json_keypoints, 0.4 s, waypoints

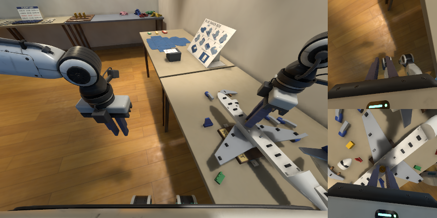R 390 -332 128, 0 0 -100, -82 57 0, 22. L 356 161 109, 0 0 -100, -2 -100 0, 25. Base. Head 0 49. Camera 148 0 477, 66 0 -75, 0 -100 0
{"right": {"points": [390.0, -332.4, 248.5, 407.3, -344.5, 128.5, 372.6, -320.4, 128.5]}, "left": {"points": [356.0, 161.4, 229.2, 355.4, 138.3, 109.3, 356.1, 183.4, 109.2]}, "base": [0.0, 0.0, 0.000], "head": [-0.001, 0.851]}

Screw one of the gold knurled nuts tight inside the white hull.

{"right": {"points": [389.9, -332.3, 248.5, 413.4, -348.7, 128.5, 366.3, -316.1, 128.5]}, "base": [-0.2, 0.0, 0.000], "head": [-0.002, 0.851]}
